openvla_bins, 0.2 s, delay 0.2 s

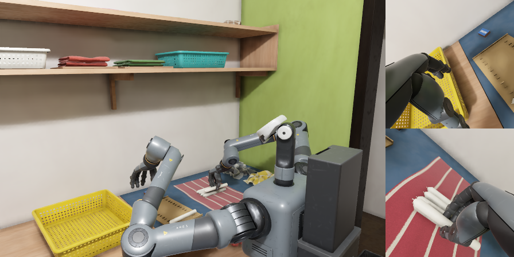R 122 315 1500, 1 98 20, -59 -15 79, 13, tips 17 30 124, 25 60 125, 6 60 125, -14 59 121. L -184 242 1131, 1 98 20, 69 14 -72, 96, tips 17 13 122, 29 -106 123, 6 -107 125, -18 -107 121. Base. Camera 663, -2 -98 -20

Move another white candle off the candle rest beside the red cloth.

119 126 140 128 128 128 0 128 128 128 128 128 128 128 128 128 128 128 128 128 128 128 128 128 128 255 128 128 128 128 128 128 128 128 128 128 128 128 128 128 128
